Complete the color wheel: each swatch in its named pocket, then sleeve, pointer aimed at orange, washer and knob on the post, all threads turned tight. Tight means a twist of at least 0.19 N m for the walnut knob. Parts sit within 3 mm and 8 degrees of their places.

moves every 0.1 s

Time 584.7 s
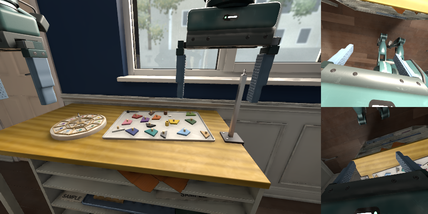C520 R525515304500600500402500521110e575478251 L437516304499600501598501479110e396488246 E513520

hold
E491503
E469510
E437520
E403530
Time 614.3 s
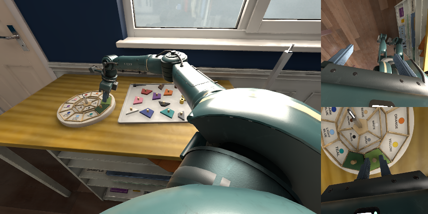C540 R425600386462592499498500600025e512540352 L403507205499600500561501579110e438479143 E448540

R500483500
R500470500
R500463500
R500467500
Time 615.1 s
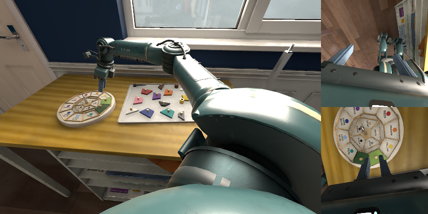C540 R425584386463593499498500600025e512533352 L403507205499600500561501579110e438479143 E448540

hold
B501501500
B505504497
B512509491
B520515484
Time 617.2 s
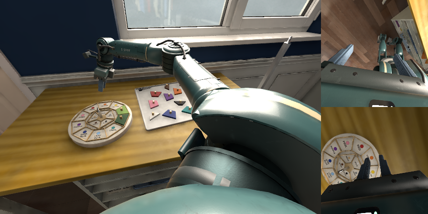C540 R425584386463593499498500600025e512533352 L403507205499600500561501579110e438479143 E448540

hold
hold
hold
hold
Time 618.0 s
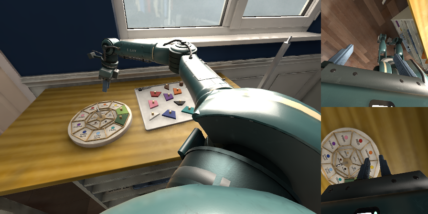C540 R432584386463593499498500600025e520533354 L403507205499600500561501579110e438479143 E448540

R555500500500500496500
R561501500500500494500
R563501499500500493500
R563501499500500493500
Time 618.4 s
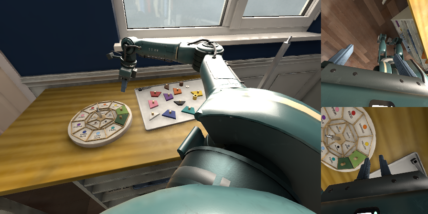C540 R453584386468595500499500600025e541534354 L403507205499600500561501579110e438479143 E448540

R563502499500500493500
R561503500500500493500
R555506500499500495500
R546510500499500497500
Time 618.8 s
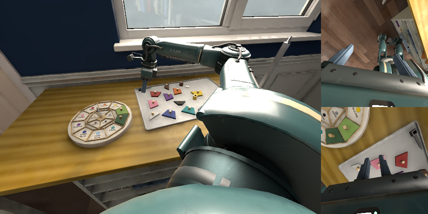C540 R481586385478597500499500600025e559536349 L403507205499600500561501579110e438479143 E448540

R529514500
R513514500
R503509500
R500504500
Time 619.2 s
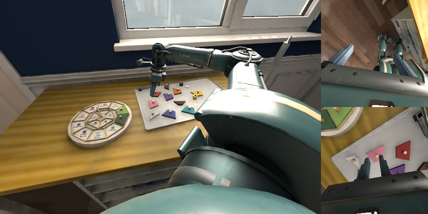C540 R489591385479598500499500600025e565538347 L403507205499600500561501579110e438479143 E448540

hold
hold
R501505501
R502512503
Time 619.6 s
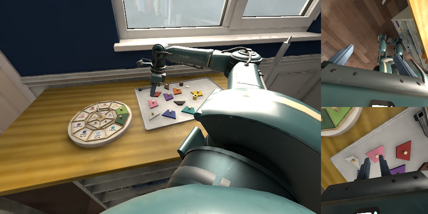C540 R489591385479598500499500600025e565538347 L403507205499600500561501579110e438479143 E448540

R503521504
R502525504
R501525502
R501521500
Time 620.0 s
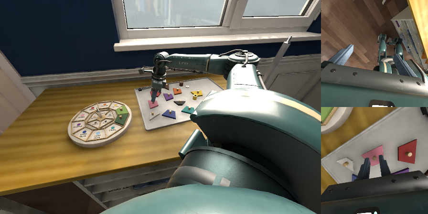C540 R490601387479598499499500600025e565539347 L403507205499600500561501579110e438479143 E448540

R500515500
R500510500
R500505500
hold
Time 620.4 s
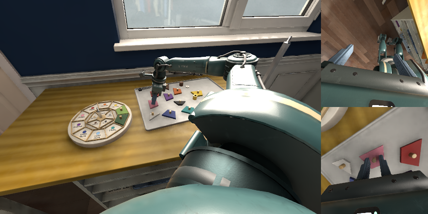C540 R490606387479598499499500600025e564540347 L403507205499600500561501579110e438479143 E448540

hold
hold
R500499500500500499475
hold
R499500500
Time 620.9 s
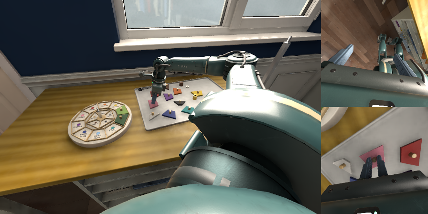C540 R490605387480598499499500600011e564540348 L403507205499600500561501579110e438479143 E448540

hold
hold
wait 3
R500491500
R499480500
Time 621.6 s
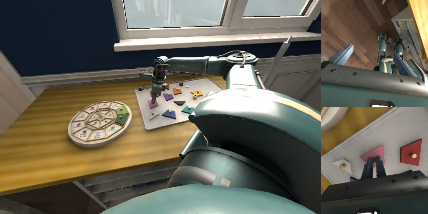C540 R490605387480598499499500600010e564540348 L403507205499600500561501579110e438479143 E448540

R496464499
R489455496500501500500e495490501
R473455491500504500500e484487506
R458462486500507500500e471486511
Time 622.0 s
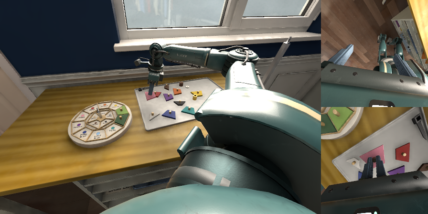C540 R485588385479598500501500600010e562536349 L403508205499600500561501579110e438480143 E448540

R447475482500508500500e463486512
R441486480500508500500e455487512
R439495479500508500500
R438499479500509500500
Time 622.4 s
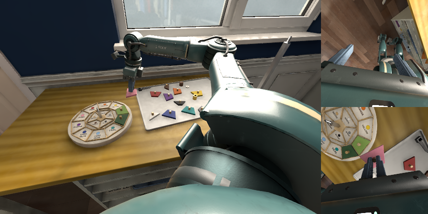C540 R465581378480598502511500599010e544531353 L403507205499600500561501579110e438479143 E448540

R438500479500509501500
R438500479500508501500
R438501479500508501500
R439502479501508500500
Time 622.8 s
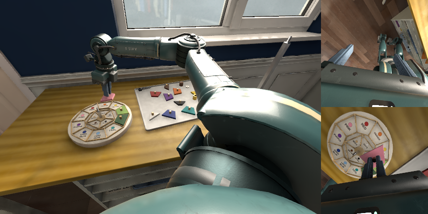C540 R439581369480598504523500597010e520529353 L403507205499600500561501579110e438479143 E448540

R439504479501508500500
R441509480500507500500
R451518483500505501500
R464526488500503501500
